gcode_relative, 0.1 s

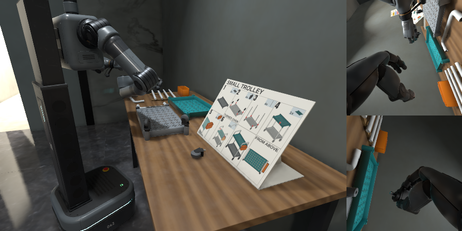R 452 -171 175, 59 -75 -30, 80 48 37, 25, tips 17 24 123, 25 60 124, 6 71 124, -14 42 57. L 469 163 245, 90 -31 -31, 22 93 -28, 61, tips 17 -8 123, 27 -85 125, 6 -86 125, -13 -40 66. Base. Camera -319 -1105 413, 65 68 -35, 72 -69 0

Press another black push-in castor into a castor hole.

T1 G91 G1 X-15.1 Y7.1 Z-6.8 A-3.4 B-1.0 C2.3 S10.1
T2 G91 G1 X0.0 Y0.0 Z0.0 A0.0 B0.0 C0.0 S61.6
